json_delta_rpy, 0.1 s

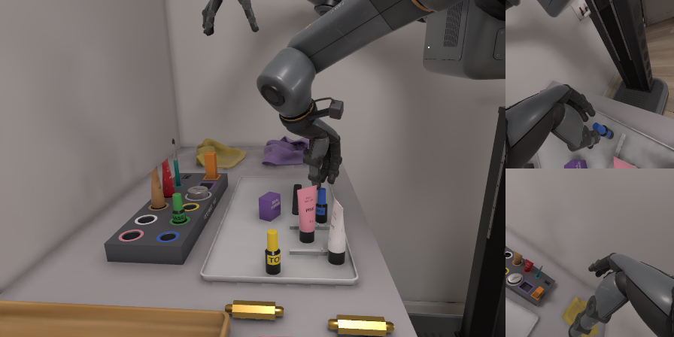R 602 -69 1176, 0 0 -100, 100 0 0, 96, tips 17 -13 122, 29 106 123, 6 107 125, -18 107 121. L 389 194 875, 0 1 -100, 50 87 0, 27, tips 16 -25 123, 25 -69 125, 6 -69 125, -13 -40 66. Camera 428 842 1108, 14 -94 -31, -99 -13 -4

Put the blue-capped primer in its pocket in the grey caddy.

{"left": {"position": {"x": 0.8, "y": 0.3, "z": -7.5}, "grip": 0.19}}
